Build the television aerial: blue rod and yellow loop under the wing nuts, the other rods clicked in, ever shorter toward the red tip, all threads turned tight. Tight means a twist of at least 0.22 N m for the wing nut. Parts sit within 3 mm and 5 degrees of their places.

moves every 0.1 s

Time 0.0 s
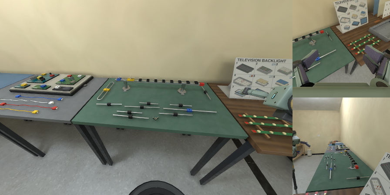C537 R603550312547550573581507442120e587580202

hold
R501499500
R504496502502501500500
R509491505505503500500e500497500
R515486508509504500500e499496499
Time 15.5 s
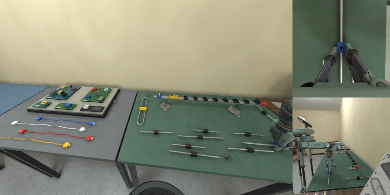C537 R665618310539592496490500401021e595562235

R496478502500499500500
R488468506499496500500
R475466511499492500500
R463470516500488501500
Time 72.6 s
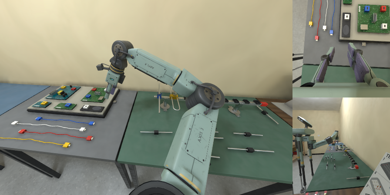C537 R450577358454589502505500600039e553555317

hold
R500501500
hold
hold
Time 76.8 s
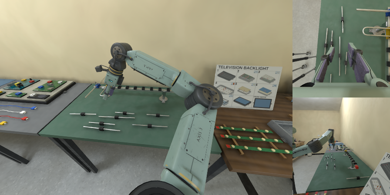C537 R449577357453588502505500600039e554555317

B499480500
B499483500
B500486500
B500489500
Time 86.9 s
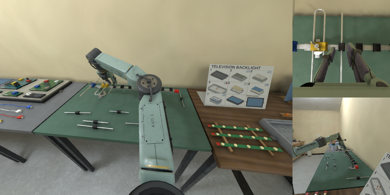C537 R437589412504588547600500493039e505552330

R498487475500487500500
R498493470500484500500
R497498468499482500500
R497500468499482500500
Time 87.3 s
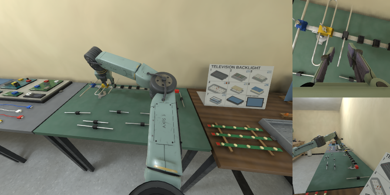C537 R436586401494588547599500514039e517549328

R497501468499482500500
R497501468499482500500
R497502469499482500500
R497503469499482500500
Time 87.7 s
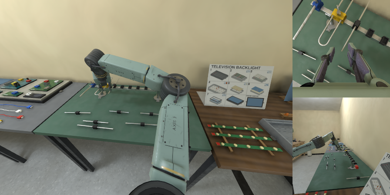C537 R435586385480588543590499543039e528550326

R497503469499482500500
R497504468499482500500
R497505468499482500500
R497505469499482500500
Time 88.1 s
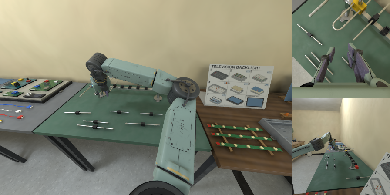C537 R434588371470588536576499565039e536553325

R497505470499482500500e512514500
R497506469499482500500
R497507470499482500500
R497508469499482500500
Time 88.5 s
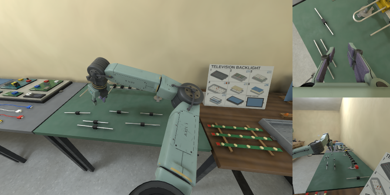C537 R432591358461588526555500583039e541559324

R497508469500482500500
R497509470500482500500
R498510470499482499500
R498513471499483499500
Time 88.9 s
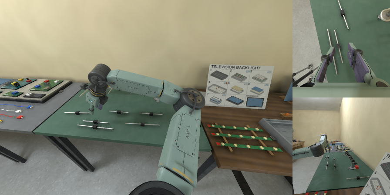C537 R431595344456589515531499595039e544564324

R498516473500483500500
R498520476499485500500
R499525483499490500500
R499521492500495500500
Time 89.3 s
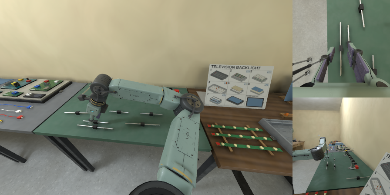C537 R431603336454589506513500599039e546571325

hold
R500502500
R500500500
hold
hold
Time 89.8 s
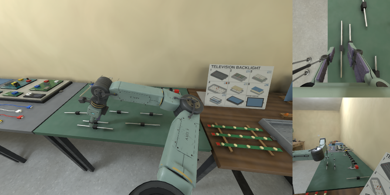C537 R430605335454589506512500599039e546573325

R499513501500500500489
R498526501
R498527501e500518501
R499522500500501500500e501514502
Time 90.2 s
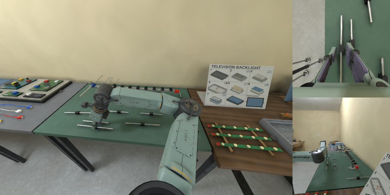C537 R430614336454589506512500599028e546577325

R500512500
R500504500
hold
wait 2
R500499500500500500473
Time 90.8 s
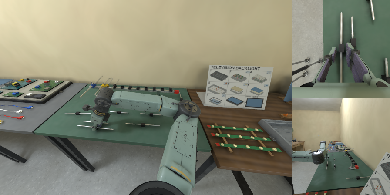C537 R430618336454589506512500599028e547580325

hold
hold
hold
hold
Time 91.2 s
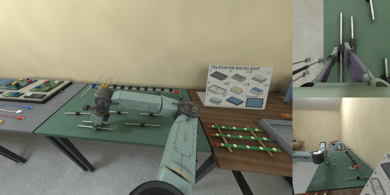C537 R430618336454589506512500599016e547580325

hold
hold
hold
R501492501
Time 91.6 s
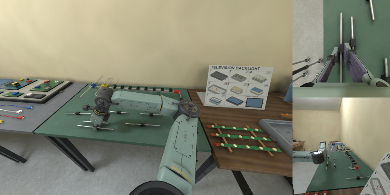C537 R430618336454589506512500599015e546580325

R501478503500502500500
R502469508500507500500
R505468515500514500500
R507472521500518500500
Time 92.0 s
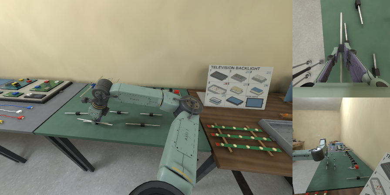C537 R431608338455589509520500598015e546573325

R508475526500519500500
R508478528500519500500
R509481528500519500500
R509482529500520500500
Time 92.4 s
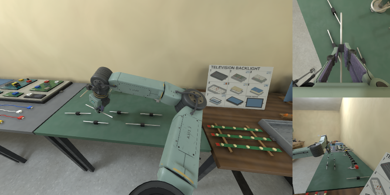C537 R435596351460589523550500586015e546564323

R509483529500519500500
R510484531501519500500
R511486532501519500500
R511487532500519500500
